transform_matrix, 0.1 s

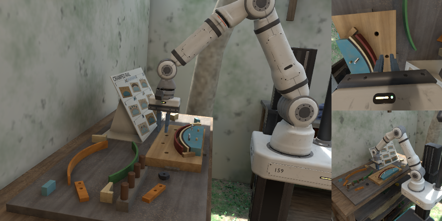R 178 -472 124, 0 0 -100, 11 -99 0, 17. Base. Camera 1165 -223 457, -94 -23 -25, -26 96 7
matrix: 0.994 0.105 -0.005 0.178 0.105 -0.994 -0.003 -0.472 -0.005 0.002 -1.000 0.124; gripper: 0.017
base: 0.000 0.000 0.000

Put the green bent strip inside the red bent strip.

matrix: 0.993 0.121 -0.004 0.234 0.121 -0.993 -0.003 -0.495 -0.004 0.003 -1.000 0.123
